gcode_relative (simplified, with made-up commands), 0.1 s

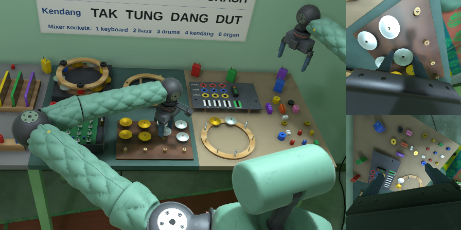R 922 -172 281, 0 0 -100, -68 -73 0, 110. L 645 307 56, 0 0 -100, -87 50 0, 50. Base. Camera -487 271 1166, 74 1 -67, 10 -99 10

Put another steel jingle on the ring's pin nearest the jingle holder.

T1 G91 G1 X-0.4 Y0.2 Z0.4
T2 G91 G1 X1.3 Y-13.8 Z4.8 A0.0 B0.0 C-2.3 S42.2
